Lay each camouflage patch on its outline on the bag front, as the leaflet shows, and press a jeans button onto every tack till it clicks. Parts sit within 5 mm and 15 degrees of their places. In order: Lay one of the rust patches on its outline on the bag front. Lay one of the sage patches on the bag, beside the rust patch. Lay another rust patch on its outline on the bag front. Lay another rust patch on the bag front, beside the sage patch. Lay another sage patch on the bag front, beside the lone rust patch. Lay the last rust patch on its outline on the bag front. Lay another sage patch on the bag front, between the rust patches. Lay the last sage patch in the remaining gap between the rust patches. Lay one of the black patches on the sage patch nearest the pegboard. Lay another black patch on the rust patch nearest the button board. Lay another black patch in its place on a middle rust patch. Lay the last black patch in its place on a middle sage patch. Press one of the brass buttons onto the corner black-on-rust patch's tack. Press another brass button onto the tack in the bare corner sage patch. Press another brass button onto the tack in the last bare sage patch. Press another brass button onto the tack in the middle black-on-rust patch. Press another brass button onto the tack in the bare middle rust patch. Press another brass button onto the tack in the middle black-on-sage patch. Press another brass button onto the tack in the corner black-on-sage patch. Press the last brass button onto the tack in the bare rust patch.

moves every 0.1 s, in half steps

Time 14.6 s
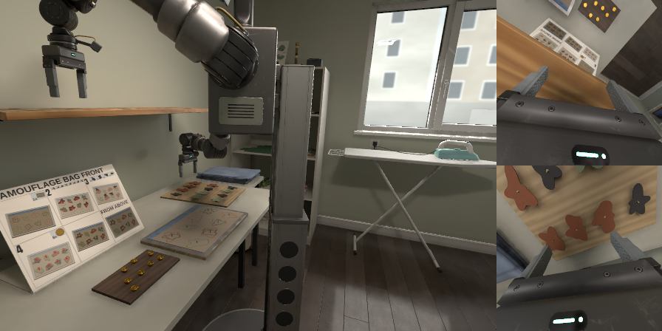C513 R410606631500600500452500412110e459554573 L371497446500600500500500400110e411421400

L500500500
hold
hold
hold
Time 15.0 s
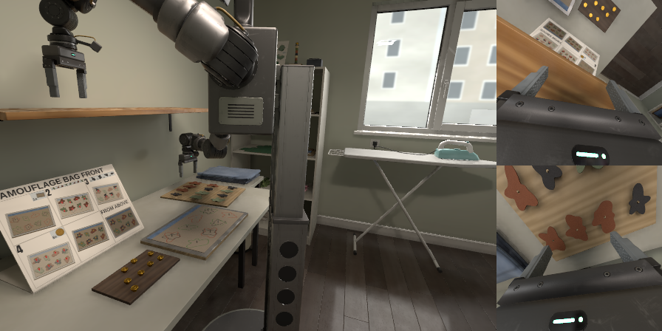C513 R410606631500600500452500412110e459554573 L371497446500600500500500400110e411421400

hold
R499500502500508500473 B500500500
R500500506500520500500
R499500512500536500500
R497500516500548500500
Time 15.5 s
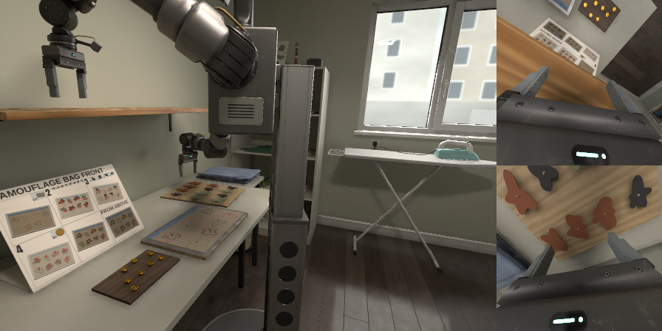C513 R410606632500600500442500419094e459554574 L371497446500600500500500400110e411421400

R496498520500564500500
R497498524500574500500
R497498526500582500500
R497500526500584500500
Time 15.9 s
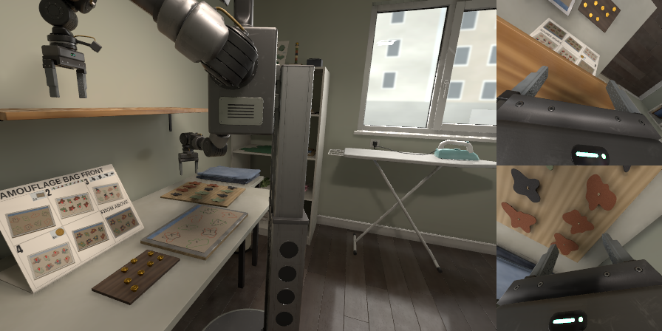C513 R409606637500600500411500454083e458552577 L371497446500600500500500400110e411421400

R497500526500584500500
R497500526502584499500
R497502524502584499500
R500504521500584500500
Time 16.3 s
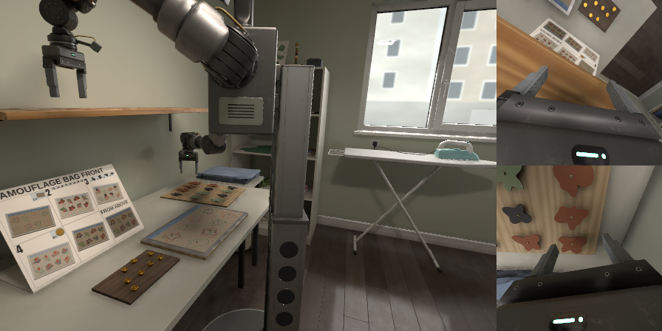C513 R409606642501600500400501510083e456549580 L371497446500600500500500400110e411421400

R502504521500584500500
R505506520500582500500
R511514526502572501500
R520524531502560501500
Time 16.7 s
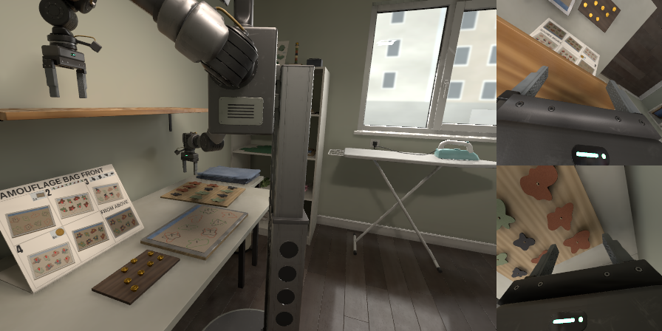C513 R410608646500600499420500560083e453546583 L371497446500600500500500400110e411421400

R535540529500536500500
R545550524
R541544516
R529530508
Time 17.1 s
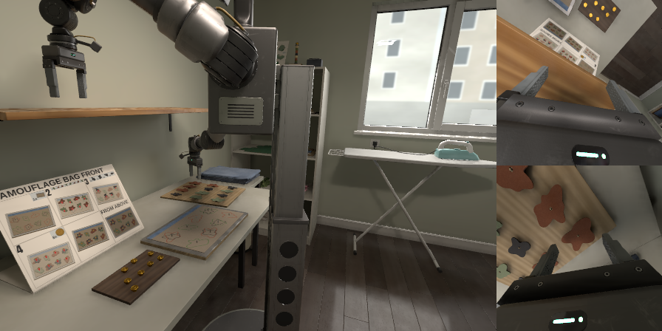C513 R417616651500600499431501572083e454545586 L371497446500600500500500400110e411421400

R514514502502500499500
hold
hold
hold
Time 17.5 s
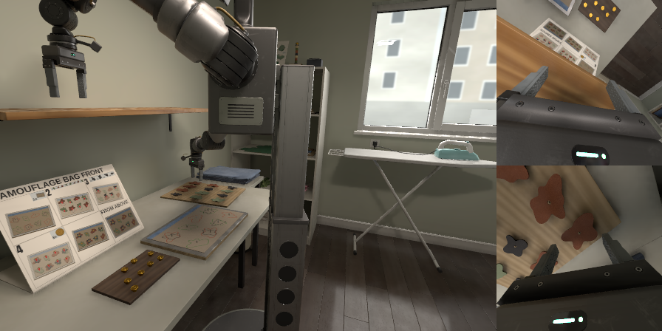C513 R419618651501600500431500572083e455545586 L371497446500600500500500400110e411421400

hold
hold
hold
hold
R497516497
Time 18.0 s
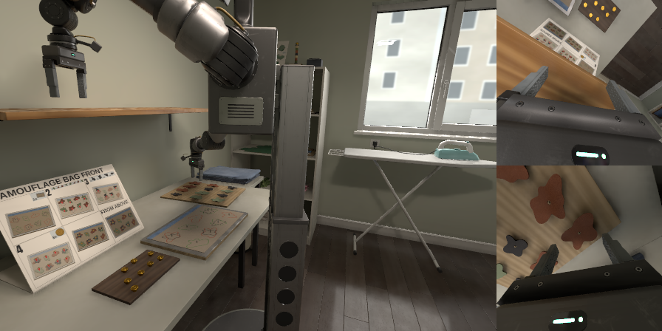C513 R419618651501600500431500572083e455545586 L371497446500600500500500400110e411421400

R493532494
R495538494
R499530498
R501518498
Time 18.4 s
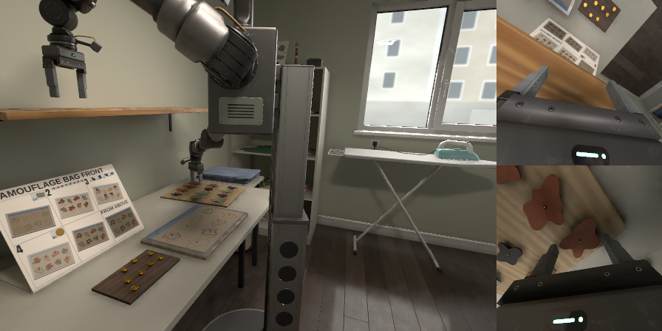C513 R418625651501600500431501572083e453544587 L371497446500600500500500400110e411421400

R499508498499500502460
R500502500499500502460
R500500500500500500460
R500500500500500500460
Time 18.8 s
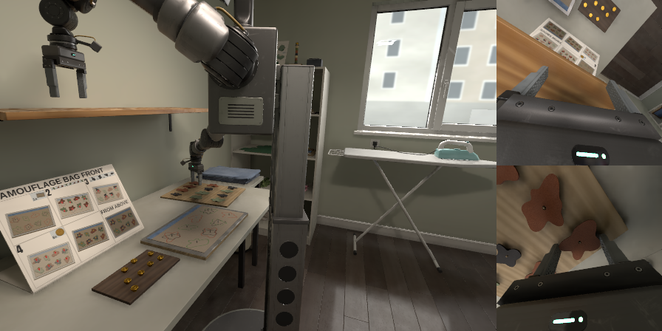C513 R418625651500600500431500572074e453543588 L371497446500600500500500400110e411421400

R500498500500500500490
R501484498500498500490
R500468494500500500490
R495454474500500500500
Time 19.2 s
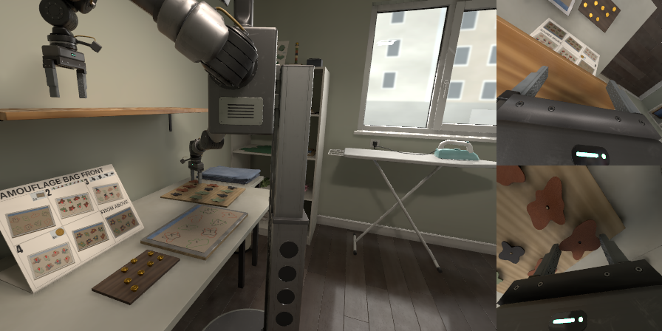C513 R418622650500600500431500572074e454545586 L371497446500600500500500400110e411421400

R489448445
R482464403
R479484371
R480498353
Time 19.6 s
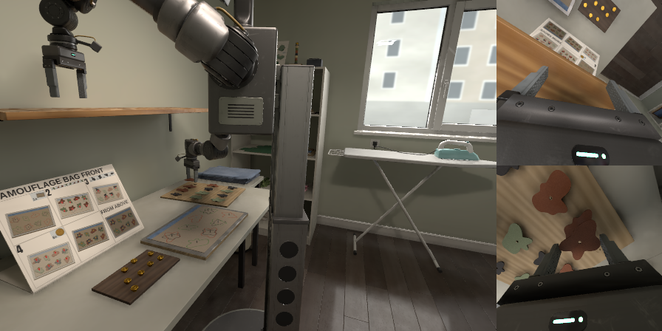C513 R414615631500600500431500572074e459555572 L371497446500600500500500400110e411421400

R485500350
R492502350
R499504348
R505502347e571530433
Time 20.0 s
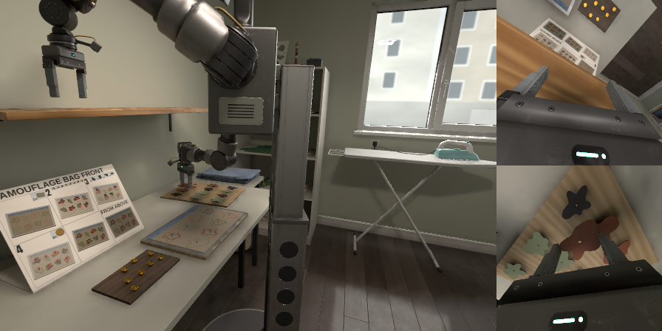C513 R413615602500600501431500572074e471563557 L371497446500600500500500400110e411421400

R511502349498498499500
R517500349498488499500
R523502350498474499500
R531502351498450499500
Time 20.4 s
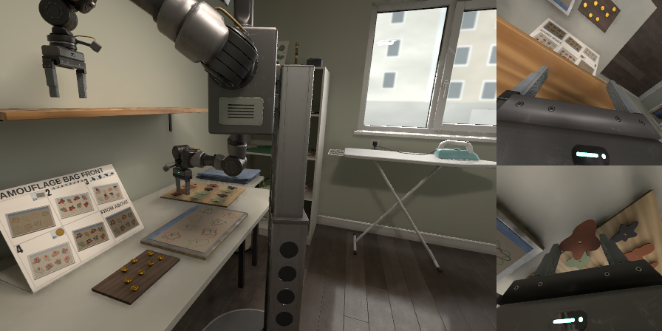C513 R416615573500600500423500564074e485567548 L371497446500600500500500400110e411421400

R539502353498428499500
R546500355498414499500
R552502357498410499500
R557502360498412499500
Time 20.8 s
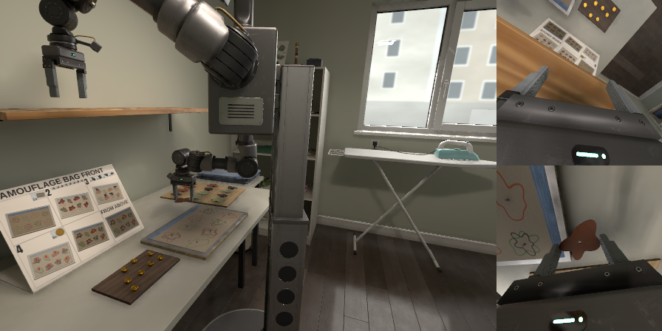C513 R425615546500600501401500513074e500567544 L371497446500600500500500400110e411421400

R562502364498412499500
R570500366498412499500
R578500369498410499500
R582500374498410499500
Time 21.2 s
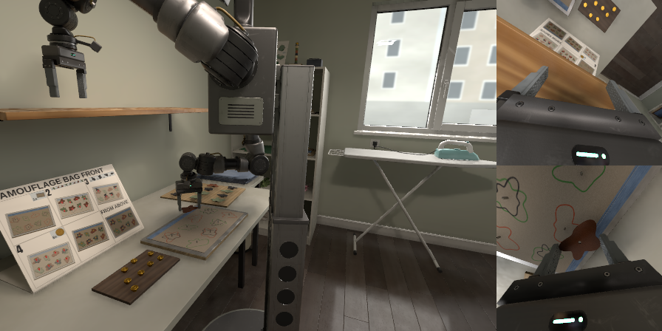C513 R439615521500600501410501456074e510565547 L371497446500600500500500400110e411421400

R588502376498410499500
R590502383498414499500
R590504391498422499500
R581508407498450499500
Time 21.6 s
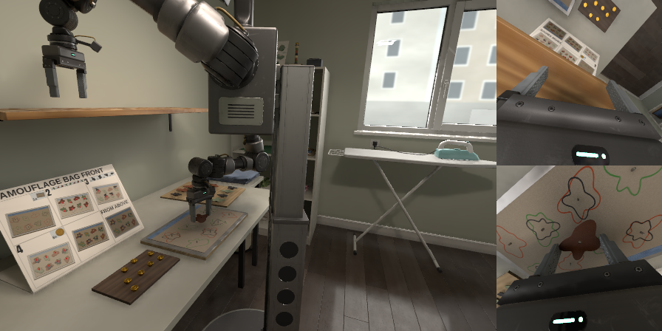C513 R456616499499600501446500416074e510564555 L371497446500600500500500400110e411421400

R571512421
R551510448
R533508466499498498500
R517506484
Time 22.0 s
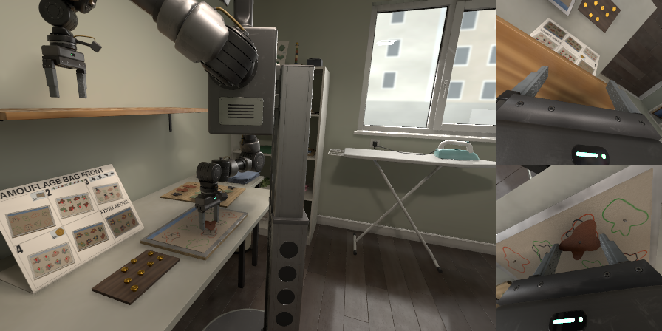C513 R465617489500600500450500413074e505565556 L371497446500600500500500400110e411421400

R506502493
hold
hold
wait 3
R499512504
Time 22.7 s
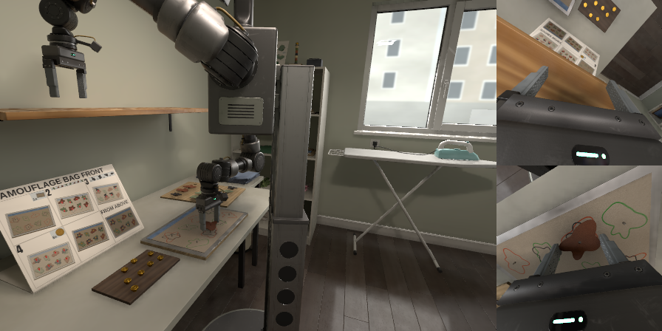C513 R465617489500600500450500413074e505565555 L371497446500600500500500400110e411421400

R496522505500498500500
R496526505
R499522504
R499522502
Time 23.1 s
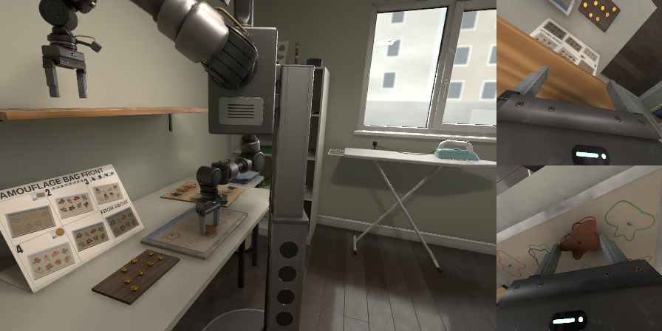C513 R465622490500600500451500413074e505565556 L371497446500600500500500400110e411421400

R500522500
R500516500
R500508500
hold
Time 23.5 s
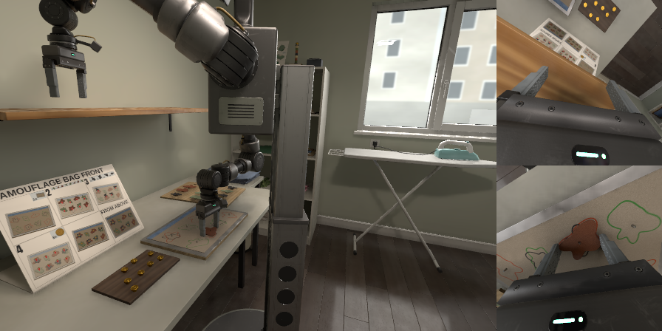C513 R465624490500600500451500413074e504565556 L371497446500600500500500400110e411421400

hold
R502502501500500500510
R502498501500500500508
R502486501
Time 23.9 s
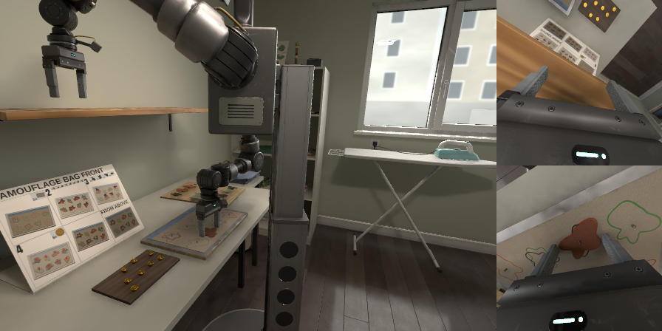C513 R465624490500600500451500413084e504565556 L371497446500600500500500400110e411421400

R499472504500500500477
R495460524
R489456547500498500500
R483470578500496500500
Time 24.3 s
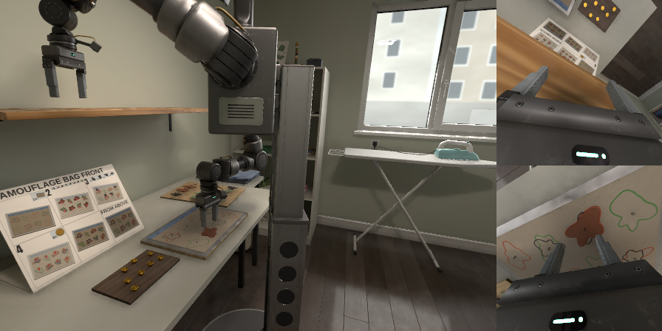C513 R463617495500600500451500413060e508564558 L371497446500600500500500400110e411421400

R477486602500494500500e576478512
R473498613502494501500e582476497
R472500617502494501500e581478473
R472500617501494502500e568482453
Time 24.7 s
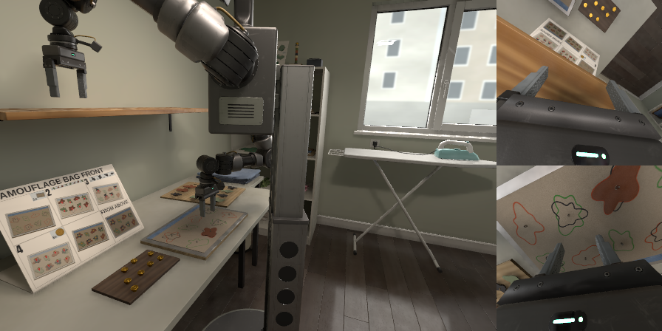C513 R458616517500600499455500411060e524560556 L371497446500600500500500400110e411421400

R472500617502494501500
R470500616502494501500
R470500618502494501500
R472502619502494501500
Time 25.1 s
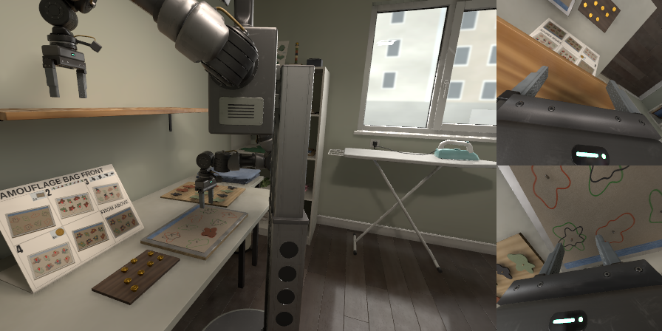C513 R453616539500600499459499409060e531559538 L371497446500600500500500400110e411421400

R472500617504494501500
R472500617504494501500
R472500617502494501500
R472502617502494501500
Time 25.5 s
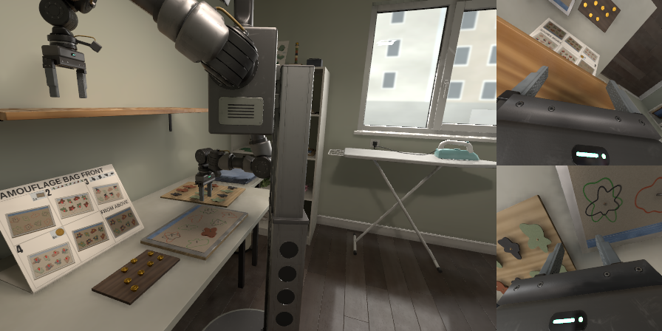C513 R448616562500600499462499407060e520563528 L371497446500600500500500400110e411421400

R472502617502494501500
R473500615502494499500
R470500616500494500500
R470500616500494500500
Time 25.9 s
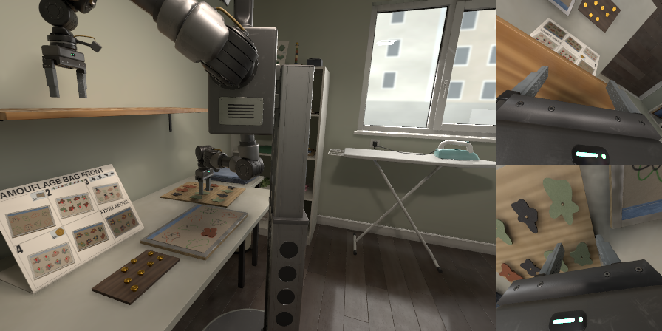C513 R443616584500600499466499406060e503567533 L371497446500600500500500400110e411421400

R471504612
R474506603502498499500
R479508586
R485506560
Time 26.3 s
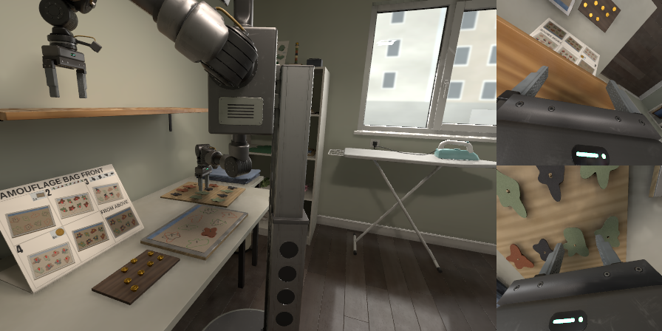C513 R438617603500600499468500405060e490568543 L370497446500600500500500400110e411421400

R491502537
R497500518
R498500506
hold
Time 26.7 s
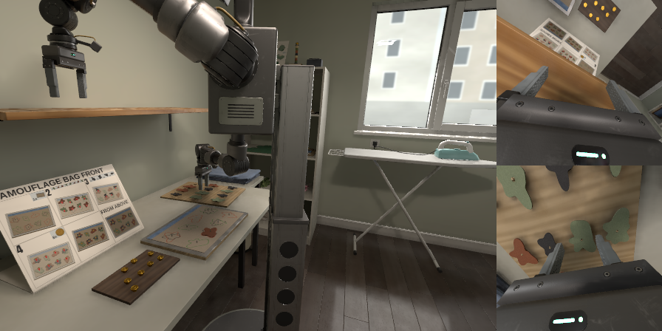C513 R438618606500600500468500405060e486567547 L371497446500600500500500400110e411421400

hold
hold
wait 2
R501516498
R501532498499498502500
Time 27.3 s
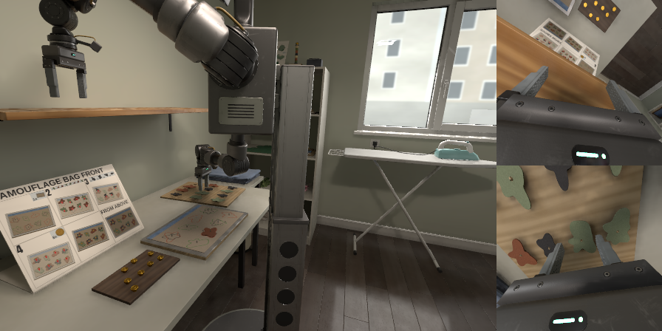C513 R438619606500600500468500405060e486567546 L371497446500600500500500400110e411421400

R501538498
R502530501
R502520499
hold
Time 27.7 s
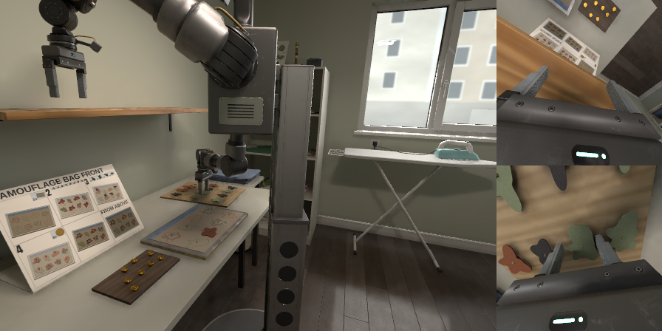C513 R438625606500600500469499405060e485567545 L371497446500600500500500400110e411421400

R500502500
hold
R500500500500500500460
R500500500500500500460
R500500500500500500460
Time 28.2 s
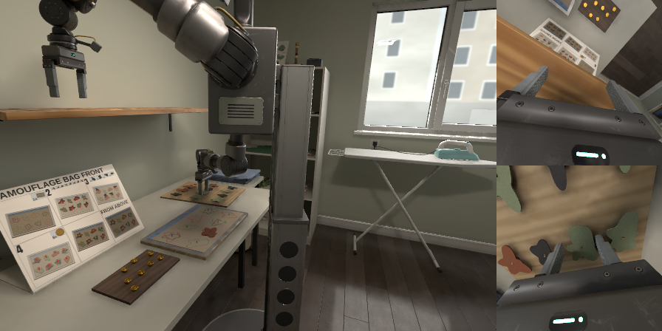C513 R438625606500600500469500405053e485567545 L371497446500600500500500400110e411421400

hold
R500500500500500500490
R500500500500500500490
R500492500500500500490
R500478500
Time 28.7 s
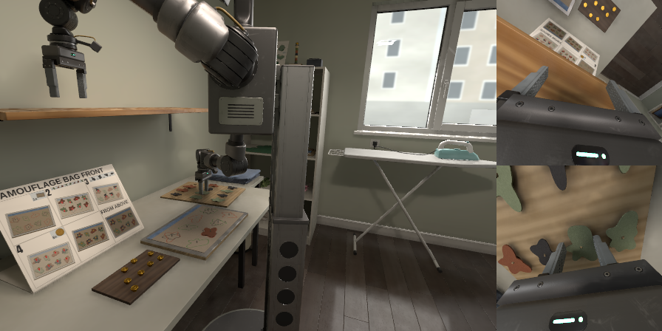C513 R438624606500600500469500405052e485567545 L371497446500600500500500400110e411421400

R503462484500498500500
R504452457500494500500
R505458426500490500500
R504476399500486500500
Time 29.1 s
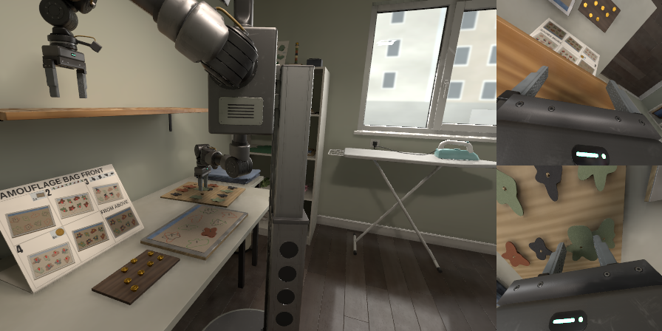C513 R438616597499600500473500404052e490568542 L371497446500600500500500400110e411421400

R507492381500482500500
R508500373498482499500
R508500373498482499500
R507500375498482499500
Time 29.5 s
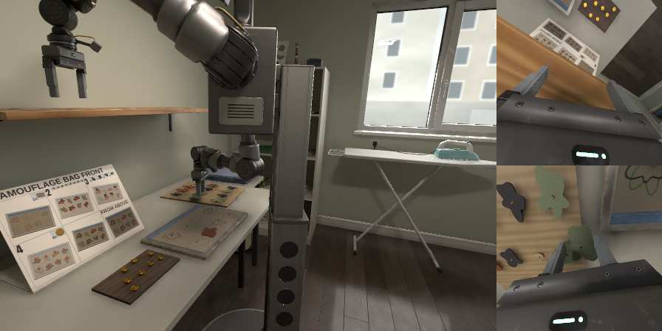C513 R440616573500600501484501401052e504567533 L371497446500600500500500400110e411421400

R509500376500482500500
R511502376498482501500
R511502376498482501500
R511500376498482501500
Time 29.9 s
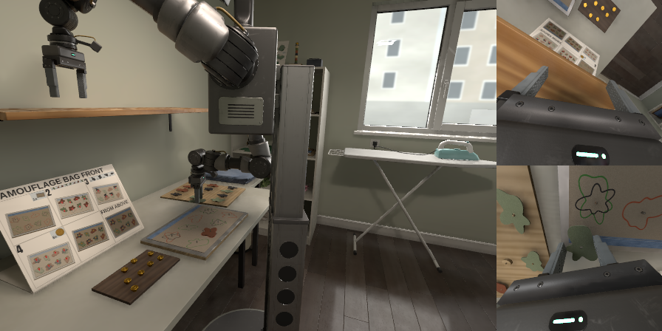C513 R442616549500600501496501400052e517564532 L371497446500600500500500400110e411421400

R512500374500480500500
R514500375498480499500
R514502375498482499500
R515500375498482499500
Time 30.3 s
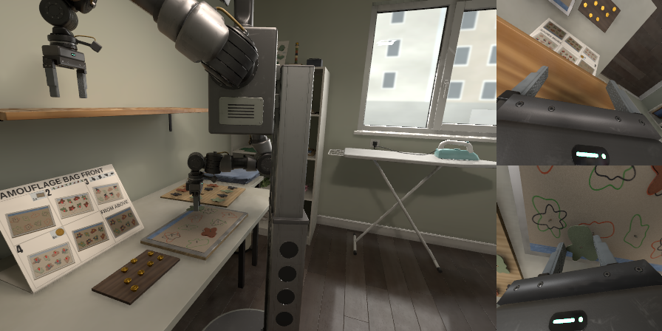C513 R445616525500600501508501400052e521563543 L371497446500600500500500400110e411421400

R518500374498482499500
R519500376498482499500
R521502377498482499500
R525502378498482499500
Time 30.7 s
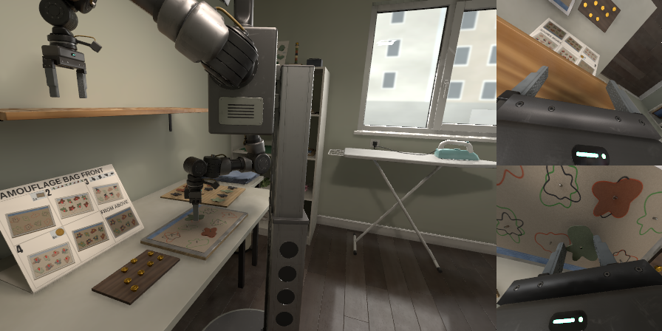C513 R449616501500600501521501402052e511565549 L371497446500600500500500400110e411421400

R527502379498482499500
R529502377498482499500
R530506388498486499500
R529510400
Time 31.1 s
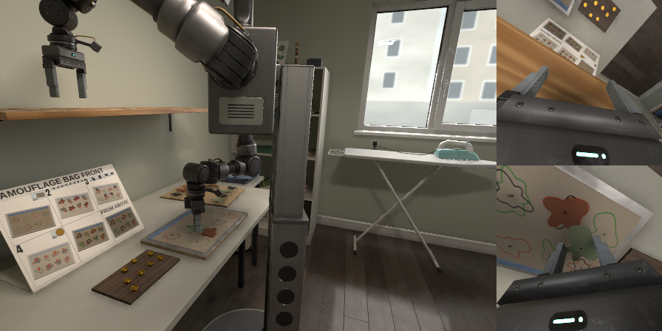C513 R455616479500600500530500405052e500567543 L371497446500600500500500400110e411421400

R524510424
R518508447
R510504472
hold
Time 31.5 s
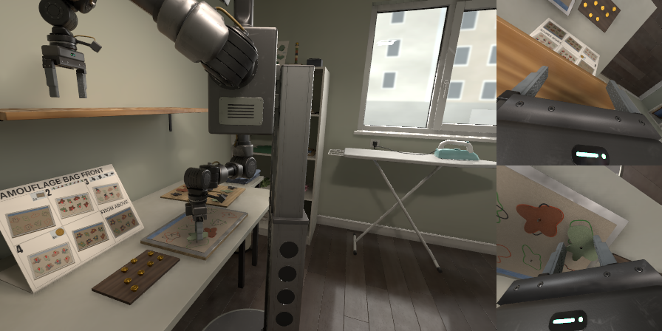C513 R458618469500600500531500405052e495568538 L371497446500600500500500400110e411421400

R501500496
hold
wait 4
R500510500
R500520500
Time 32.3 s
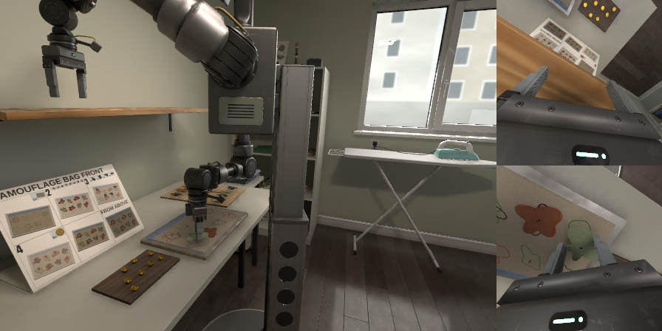C513 R458618469500600500531500405052e495568537 L371497446500600500500500400110e411421400

R500524500
R499522502
R500520500
R500518500500500500510
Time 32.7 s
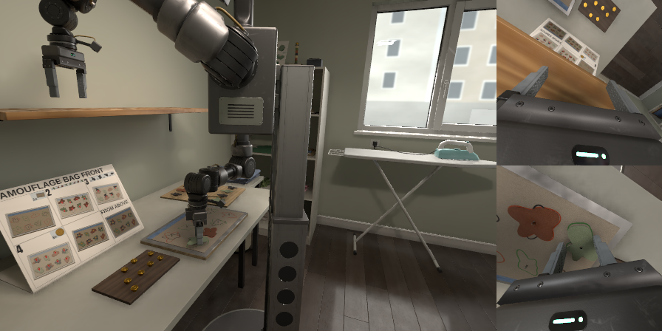C513 R458623469500600500531500405052e494568538 L371497446500600500500500400110e411421400

R500510500500500500508
R500504500
hold
R500498500
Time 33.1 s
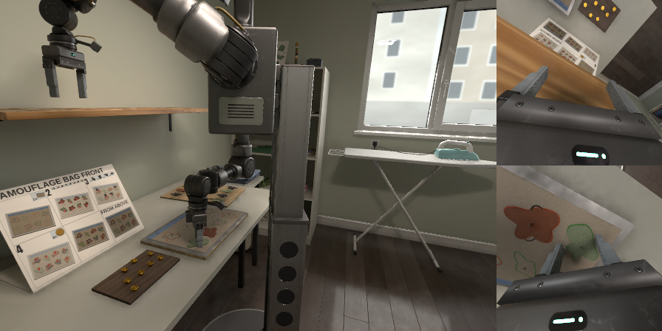C513 R458624469500600500531500405060e494568538 L371497446500600500500500400110e411421400

R500486500
R501470504500500500504
R501460525500502500500
R503458555500504500500
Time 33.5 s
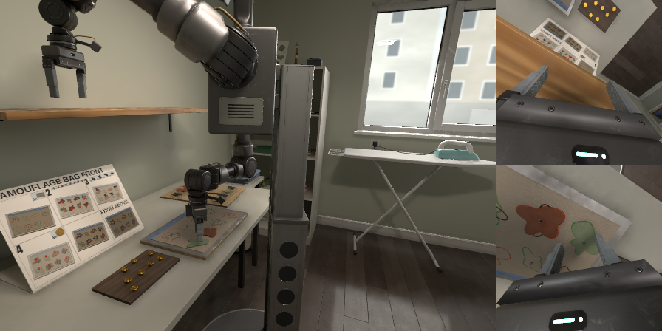C513 R458618472500600500530500405064e496568539 L371497446500600500500500400110e411421400

R503472588500508500500
R501488611500510500500
R497498624502512501500
R495500624502512501500
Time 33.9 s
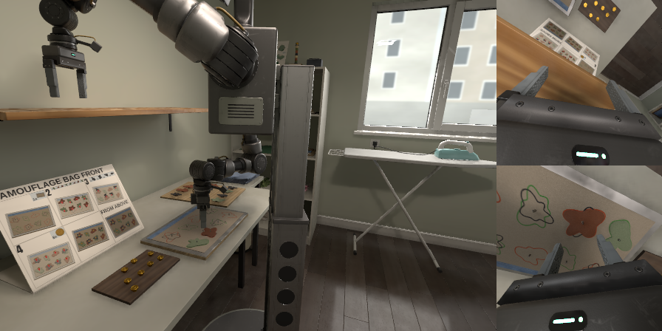C513 R458616493500600500523500403064e507566550 L371497446500600500500500400110e411421400

R490502620502512501500
R488502619502512501500
R482500620502512501500
R479500621502512501500
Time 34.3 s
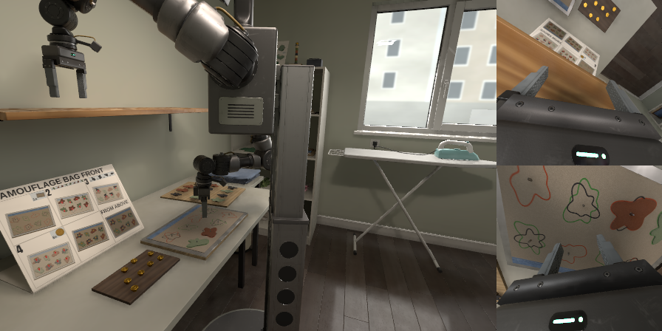C513 R455616516500600500516500401064e522561554 L371497446500600500500500400110e411421400

R475500622501512502500
R472500623501512502500
R469500622502512501500
R465502619502512499500
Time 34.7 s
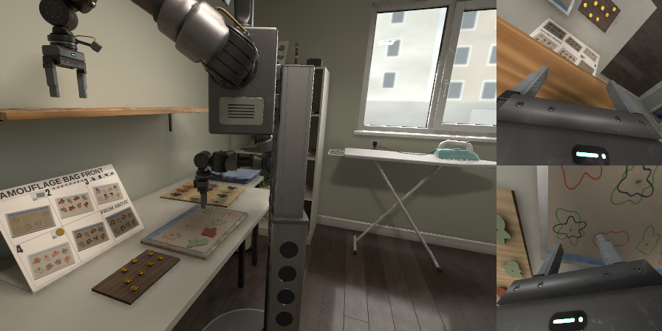C513 R450616540500600499508499400064e528560538 L371497446500600500500500400110e411421400

R460502617502512501500
R458500617502512501500
R454500616502512501500
R450500615502512499500
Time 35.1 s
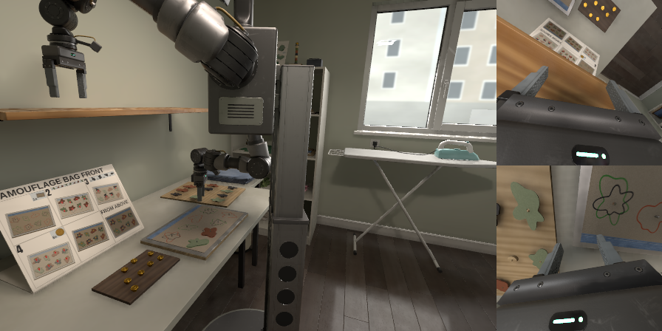C513 R442616562500600499500499400064e515565531 L371497446500600500500500400110e411421400

R444500613502512501500
R443500610502512501500
R440500607500512500500
R436500606500512500500
